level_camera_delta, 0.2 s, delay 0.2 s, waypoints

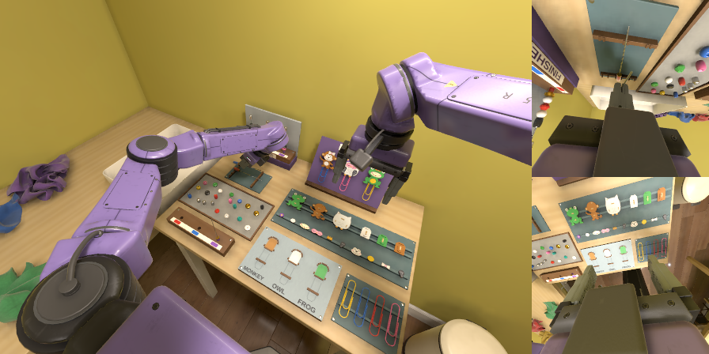R 199 366 312, 0 100 0, 85 0 -53, 94. L -81 594 612, -49 82 29, -54 -3 -84, 1. Base. Camera 652, 0 74 68, 100 0 0

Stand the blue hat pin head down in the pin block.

R500500500 L456489421463512460499 B500500500
